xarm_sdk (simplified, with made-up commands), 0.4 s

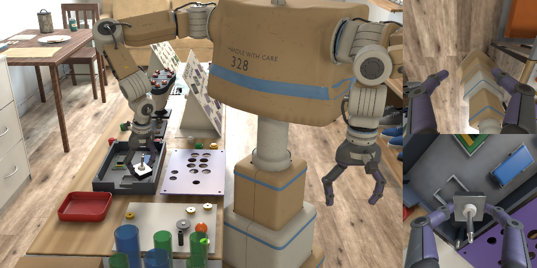R 282 -325 57, -2 -15 -99, -99 11 0, 47, tips 0 -33 146, 0 30 146. L 262 363 212, 0 0 -100, 67 -75 0, 78, tips 0 48 146, 0 -47 147. Base. Camera 1068 628 749, -68 -60 -43, -65 76 -2
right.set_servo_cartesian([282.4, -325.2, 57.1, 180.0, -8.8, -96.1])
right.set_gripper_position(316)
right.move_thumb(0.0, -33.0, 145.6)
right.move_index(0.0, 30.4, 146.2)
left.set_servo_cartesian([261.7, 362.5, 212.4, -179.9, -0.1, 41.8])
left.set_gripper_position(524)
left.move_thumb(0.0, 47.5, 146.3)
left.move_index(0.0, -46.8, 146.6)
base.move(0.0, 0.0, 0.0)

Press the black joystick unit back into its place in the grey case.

right.set_servo_cartesian([290.9, -330.9, 59.5, 180.0, -4.6, -108.8])
right.set_gripper_position(215)
right.move_thumb(0.0, 1.4, 132.9)
right.move_index(0.0, -17.7, 122.2)
left.set_gripper_position(526)
left.move_thumb(0.0, 47.6, 146.0)
left.move_index(0.0, -47.6, 146.6)
